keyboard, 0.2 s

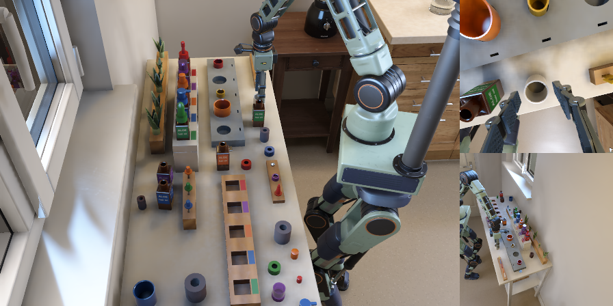R 112 998 1350, 0 100 0, -7 0 100, 62. Base. Camera 1067, 0 69 72, 100 0 0

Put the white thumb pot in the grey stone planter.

> f14
